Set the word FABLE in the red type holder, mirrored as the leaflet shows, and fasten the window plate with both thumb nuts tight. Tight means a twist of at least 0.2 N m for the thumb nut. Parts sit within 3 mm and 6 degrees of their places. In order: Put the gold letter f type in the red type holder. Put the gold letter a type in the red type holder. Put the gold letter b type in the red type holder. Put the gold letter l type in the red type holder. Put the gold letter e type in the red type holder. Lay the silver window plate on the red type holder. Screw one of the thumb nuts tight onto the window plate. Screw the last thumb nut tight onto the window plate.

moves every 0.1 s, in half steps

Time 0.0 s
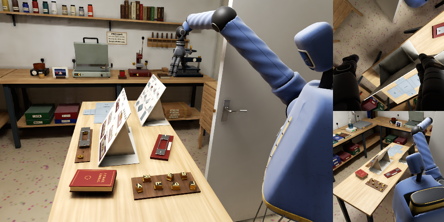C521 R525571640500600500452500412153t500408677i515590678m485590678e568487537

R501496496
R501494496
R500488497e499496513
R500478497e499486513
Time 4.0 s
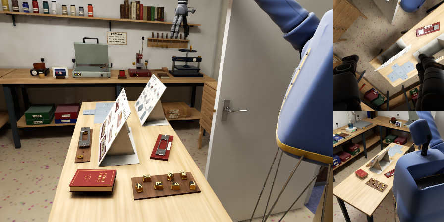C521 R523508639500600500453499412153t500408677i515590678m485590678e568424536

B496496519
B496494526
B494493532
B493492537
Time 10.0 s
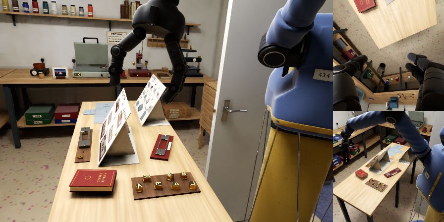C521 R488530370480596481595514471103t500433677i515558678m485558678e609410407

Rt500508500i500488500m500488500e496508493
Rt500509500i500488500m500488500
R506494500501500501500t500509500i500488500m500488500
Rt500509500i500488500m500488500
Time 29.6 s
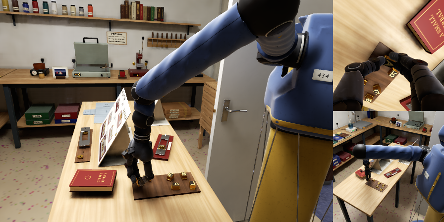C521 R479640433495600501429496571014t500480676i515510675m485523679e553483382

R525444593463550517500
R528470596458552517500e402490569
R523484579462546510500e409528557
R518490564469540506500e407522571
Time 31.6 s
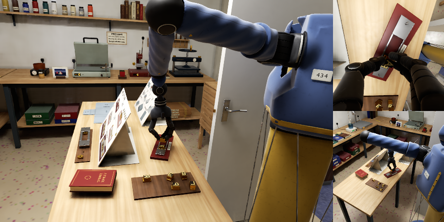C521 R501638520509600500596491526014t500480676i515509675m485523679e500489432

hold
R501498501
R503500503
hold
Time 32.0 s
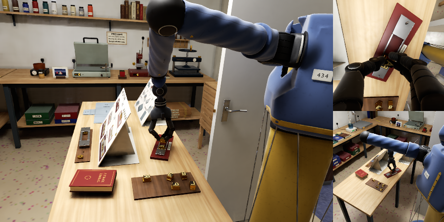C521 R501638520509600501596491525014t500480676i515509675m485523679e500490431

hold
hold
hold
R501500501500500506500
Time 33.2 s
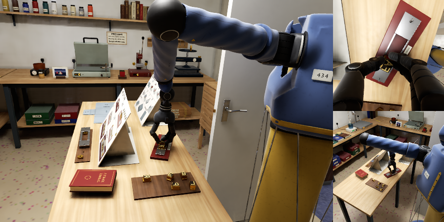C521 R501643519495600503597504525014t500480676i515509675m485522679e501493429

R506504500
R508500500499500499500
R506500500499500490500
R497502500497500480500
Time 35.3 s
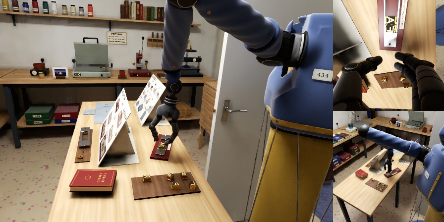C521 R501627490482597487596515476032t500472677i515526678m485527678e513470421

R547502394483562497500
R554506407492556486500
R554510421499550479500e598502405
R558512428503548475500
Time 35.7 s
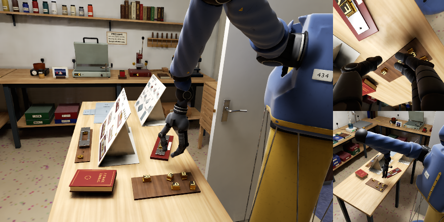C521 R512629469484598488577505437032t500472677i515526678m485527678e533469401

R565518435506544472500
R564526445508538475500
R552530462507528482500
R535528479503518489500e517524477
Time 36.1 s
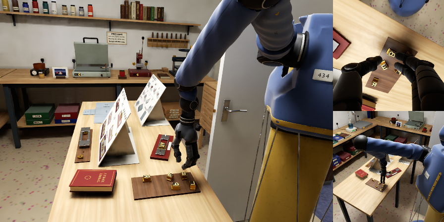C521 R525635457500600496556497417032t500472677i515526678m485527678e550473387

R518522493500510494500e497520492
R508514500500504497500e494514497
R504504501
hold
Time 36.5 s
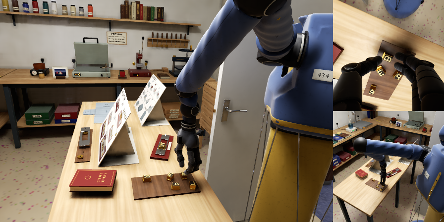C521 R527639456502600496552496415032t500472677i515526678m485527678e550476385

hold
hold
hold
R503508503500502500500
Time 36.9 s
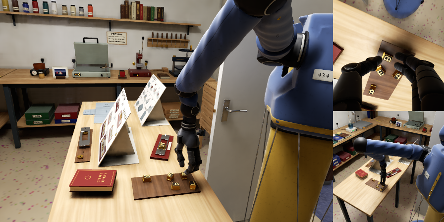C521 R528639455502600496552496415032t500472677i515526678m485527678e550475386

R501518504
R501524504499502501500
R503528503
R503522500
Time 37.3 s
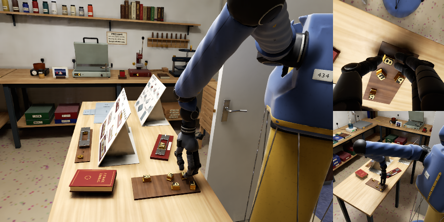C521 R527643456502600496551495414032t500472677i515526678m485527678e547481385

R503512500
hold
hold
hold
Rt500505500i500495500m500495500
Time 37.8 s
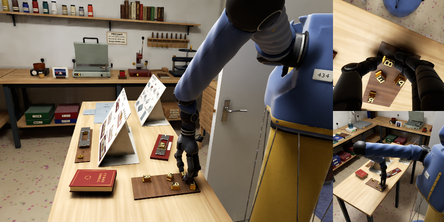C521 R527646456502600496551495414032t500472677i515526678m485527678e547483385

hold
Rt500505500i500495500m500495500
Rt500505500i500495500m500495500
Rt500501500i500499500m500499500
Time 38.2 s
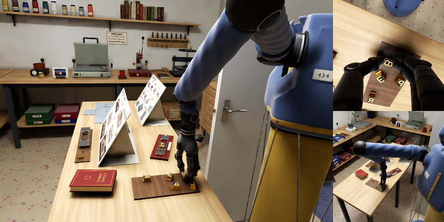C521 R527646456502600496551495414023t500477677i515521678m485523678e547483385

Rt500505498i500498499m500496498
Rt500509496i500495498m500492497
Rt500511495i500493497m500490496
R503490503t500510496
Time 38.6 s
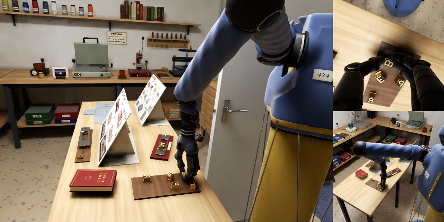C521 R527646456502600496551495414018t500479676i515516676m485522678e547483385

R503480503i500496499m500489497
R494458508499496504500
R476430521494486508500m500488496e480438534
R469430531489480514500t500508498m500487496e462448541
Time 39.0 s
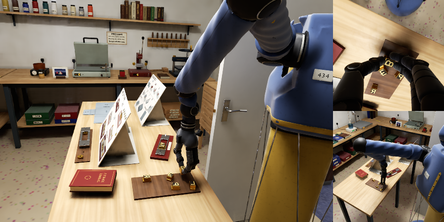C521 R525637458499600494555496417015t500480675i515512675m485523679e546475388

R469458537487480518500e448490541
R470480538486480523500
R472484537486480523500
R473482538486482523500
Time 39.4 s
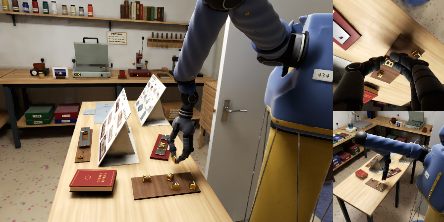C521 R517631466485597483568497427015t500480676i515512675m485523679e530472401

R473484541487480524500
R473488549493474524500t500509497i500499500m500486496
R473492555496472524500
R473492555496472524500
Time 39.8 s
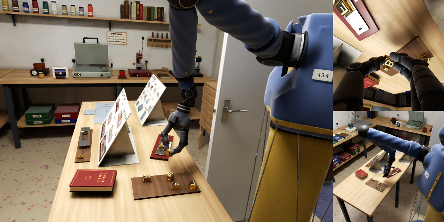C521 R510629476473592473580506440015t500480676i515511675m485523679e509471426

R470494569501464521500
R463496596513450516500
R465498615525440506500
R472502619537438489500
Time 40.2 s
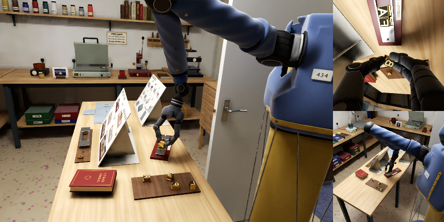C521 R503628492471591471593519468014t500481676i515511675m485523679e496474447

R484508615542442475500
R497512607542450463500
R503520593534462466500
R507526569523472477500
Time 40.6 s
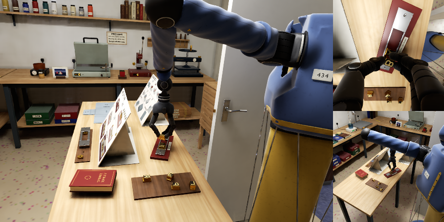C521 R500632520502600494599499515014t500481676i515511675m485523679e499486435

R510526547513482487500m500485495
R510520521506492494500
R506510506504496499500
R504502501
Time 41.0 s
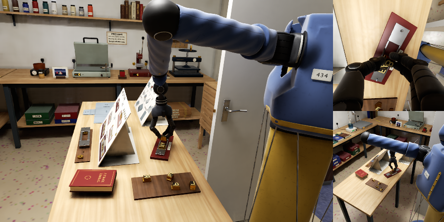C521 R502638526509600500597491524014t500480676i515511675m485523679e498494434

hold
R503500500
hold
hold
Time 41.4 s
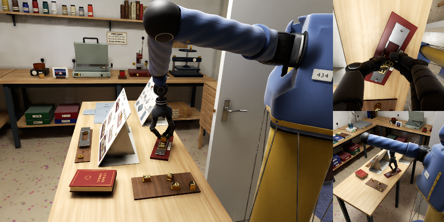C521 R502638526509600501597491524014t500480676i515511675m485523679e498494433

hold
hold
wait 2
R501500499500500503500
R501502499500502508500
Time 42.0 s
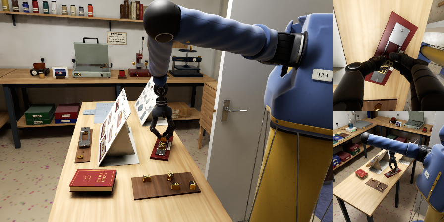C521 R502639526508600501597492524014t500480676i515511675m485523679e498494433

R503504500500502511500
R504506501501500513500
R506506500503500511500
R507506496503500511500
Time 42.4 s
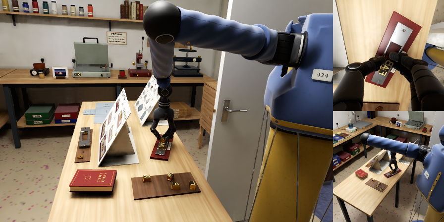C521 R502640525499600502597500523014t500480676i515511675m485523679e498496433

R506506494501500510500
R504506499
R504508501
R504506501
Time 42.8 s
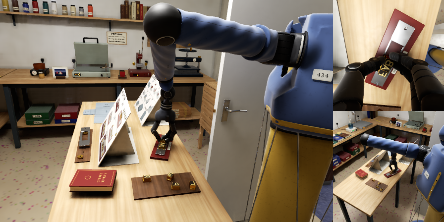C521 R502643525495600502597504523014t500480676i515511675m485523679e498497432

R507502499
R506500500499500493500t500508497m500484494
R500500500497500483500
R496500501497500480500
